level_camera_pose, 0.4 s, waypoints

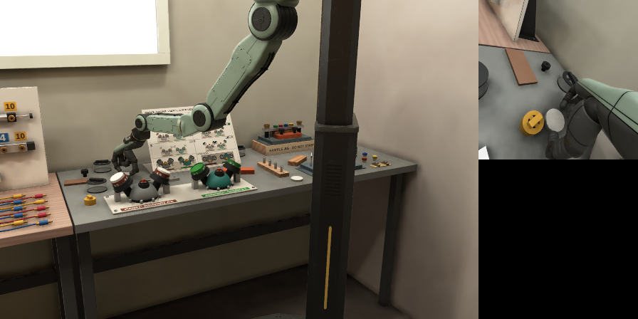R -482 563 1767, 0 100 0, -82 0 58, 36, tips 20 18 135, 20 94 136, 8 53 90, -13 49 79. Base. Camera 568, 0 27 96, 100 0 0
R379641692500600500418500558036t500500500i500500500m500500500r500500500 B500500500

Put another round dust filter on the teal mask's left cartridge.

R380644692500600500418500558027t502506493i502494494
